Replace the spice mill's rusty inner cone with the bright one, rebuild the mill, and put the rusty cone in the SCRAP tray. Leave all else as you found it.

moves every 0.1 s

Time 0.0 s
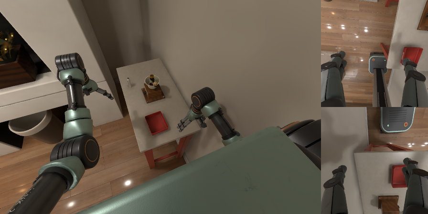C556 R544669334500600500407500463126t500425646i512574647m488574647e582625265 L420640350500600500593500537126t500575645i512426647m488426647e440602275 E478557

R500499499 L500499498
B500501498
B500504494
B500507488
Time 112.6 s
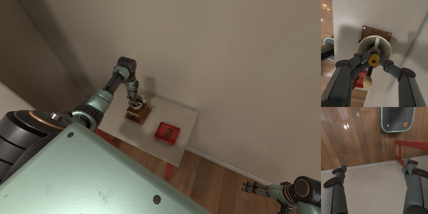C553 R608670257500600500415500553126t500425646i512574647m488574647e576625185 L460663389500600500525500597017t500518644i512484646m488484646e431611315 E532554

Lt500493498i500505499m500505499
L500498498500498500500t500501500i500499500m500499500
L500499499500495500500t500502500i500498500m500498500
L500499499500483500500t500502499i500497499m500497499
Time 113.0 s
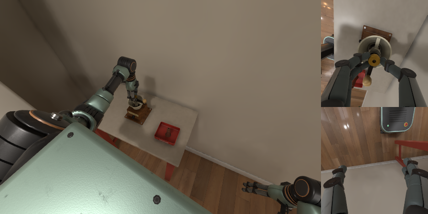C553 R608670257500600500415500553126t500425646i512574647m488574647e576626185 L460663390500600500521500598021t500521645i512482647m488482647e431610316 E532554

L500499499500469500500t500502500i500497500m500497500
L500499499500456500500t500502500i500497500
L500499499500449500500m500498500
L500499499500445500500i500497500m500498500
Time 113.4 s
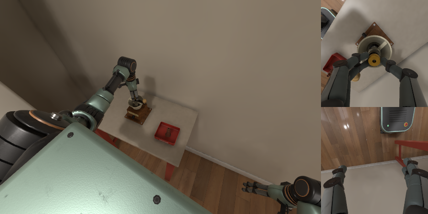C553 R608670257500600500415500553126t500425646i512574647m488574647e576626185 L460663390500600500463500593026t500523645i512479646m488479646e431610316 E532554

L499499498500444500500t500501500m500498500
L499498498500445500500
L499498499500444500500t500501500
L500499499500445500500m500499500
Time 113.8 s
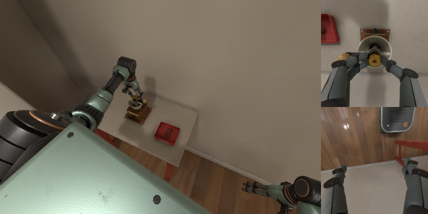C553 R608670257500600500415500553126t500425646i512574647m488574647e576626185 L460663390500600500407500536029t500524645i512477646m488478646e431610316 E532554

L500499499500444500500
L500499499500444500500
L500499499500445500500
L500499499500445500500
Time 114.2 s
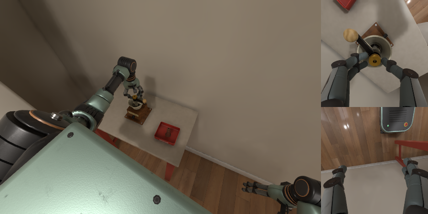C553 R608670257500600500415500553126t500425646i512574647m488574647e576626185 L460663390500600500410500456030t500524645i512477646m488477646e431611316 E532554

L500499499500444500500
L500499498500444500500
L500498498500446500500
L500498499500445500500
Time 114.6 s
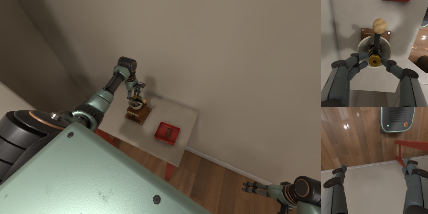C553 R608670257500600500415500553126t500425646i512574647m488574647e576626185 L460663389500600500472500404030t500524645i512477646m488477646e431611315 E532554

L499499499500445500500
L499499499500444500500
L500499499500444500500
L500499499501445500500
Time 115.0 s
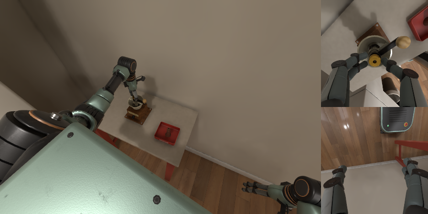C553 R608670257500600500415500553126t500425646i512574647m488574647e576626185 L460663390500600500542500409030t500524645i512477646m488477646e431610316 E532554

L500499499501445500500
L500498499500445500500
L500498498500445500500
L500499498500444500500
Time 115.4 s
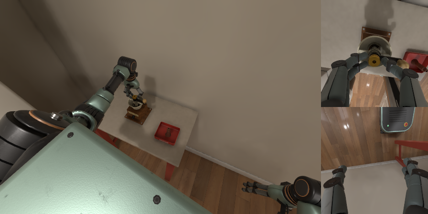C553 R608670257500600500415500553126t500425646i512574647m488574647e576626185 L460663390500600500598500479030t500524645i512477646m488477646e431610316 E532554

L499499499500446500500
L499499499500446500500
L500499499500447500500
L500499499500452500500
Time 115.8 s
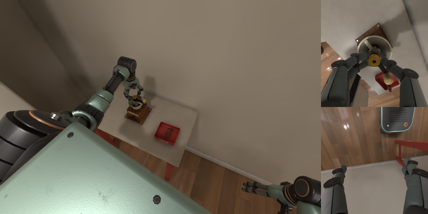C553 R608670257500600500415500553126t500425646i512574647m488574647e576626185 L460663390500600500583500556030t500524645i512477646m488477646e431610316 E532554

L500499499500459500500
L500499499500476500500
hold
hold
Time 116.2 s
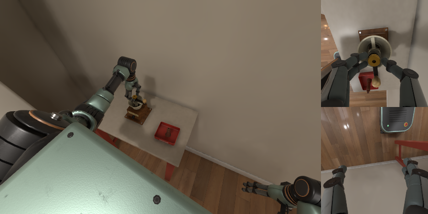C553 R608670257500600500415500553126t500425646i512574647m488574647e576626185 L460663390500600500556500583030t500524645i512477646m488477646e431610316 E532554

hold
Lt500496500i500505500m500504500
L500499499501501500500
L500499499501502500500t500496500i500505500m500504500
L499499498500502500500t500496500i500505500m500504500
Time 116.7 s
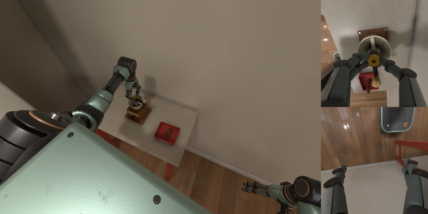C553 R608670257500600500415500553126t500425646i512574647m488574647e576626185 L460663390500600500557500582023t500521645i512481647m488480646e431611315 E532554

Lt500501500i500500499m500504500
L499499499500501500500i500499500m500505500
L500499499500502500500t500494498i500504499m500503499
L500499499500504500500t500484494i500513496m500509496
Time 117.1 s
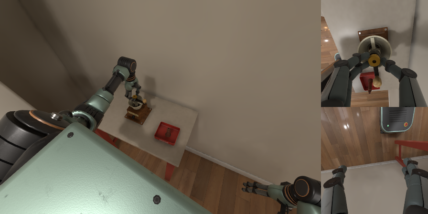C553 R608670257500600500415500553126t500425646i512574647m488574647e576626185 L460663390500600500559500581022t500521645i512481646m488483647e431610316 E532554

L500499499500517500500t500483494i500513496m500510496
L499499499500532500500t500482493i500513495m500512495
L499498499500544500500t500482493i500514495m500513495
L499498499500551500500
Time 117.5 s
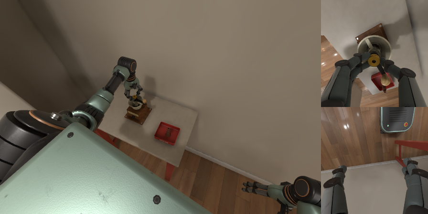C553 R608670257500600500415500553126t500425646i512574647m488574647e576626185 L460663389500600499587500549018t500519645i512483646m488483646e431610316 E532554

L499498499501554500500t500479491i500516494m500515494
L499498499501556500500t500477489i500518493m500517493
L499498499500556500500t500475488i500520492m500519492
L499498500500555500500
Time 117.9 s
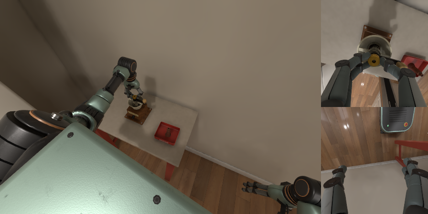C553 R608670257500600500415500553126t500425646i512574647m488574647e576626185 L460663389500600500595500470017t500518645i512484646m488484646e431611315 E532554

L499498500500554500500
L499498500500555500500
L500498500500555500500
L500498500500555499500
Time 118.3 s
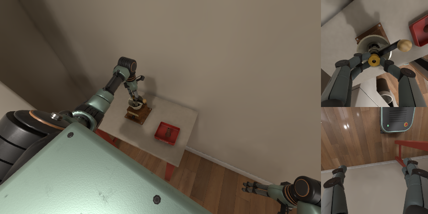C553 R608670257500600500415500553126t500425646i512574647m488574647e576626186 L460663389499600500553500415017t500518645i512484646m488484646e431611316 E532554

L500498500500555499500
L500498500500555500500
L501498500501556500500
L501498500500555500500
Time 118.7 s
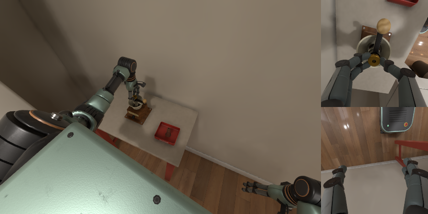C553 R608670257500600500415500553126t500425646i512574647m488574647e576626185 L460663389500600500464500407017t500518645i512484646m488484646e431611315 E532554

L501498500500554500500
L501498500500555499500
L501498499500556499500
L501498499500555500500
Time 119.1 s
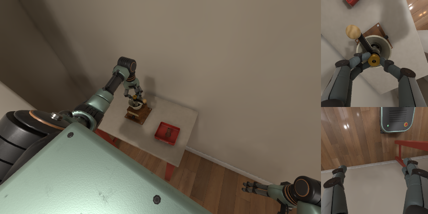C553 R608670257500600500415500553126t500425646i512574647m488574647e576626185 L460663389500600500407500462017t500518645i512484646m488484646e431610316 E532554

L501498499500554500500
L501498499500555500500t500477489i500518492m500515493
L501498498500555500500m500515494
L501498498500554500500t500476488i500519492m500516493
